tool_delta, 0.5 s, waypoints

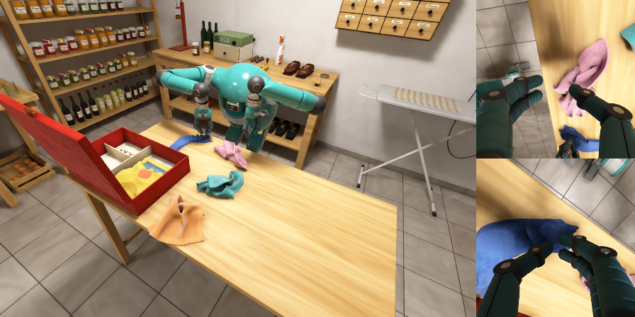R -152 663 1034, 0 100 1, 99 0 12, 6, tips 0 -12 145, 12 11 146, -12 11 147. L 90 575 909, 0 100 1, -65 1 -76, 35, tips 0 27 145, 12 -25 147, -12 -26 147. Base. Camera 714, 3 63 78, 100 -5 0

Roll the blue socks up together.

R500480507500500500498t500501501i500499500m500499500 L500500500500500500499t500500500i500500500m500500500 B500500500
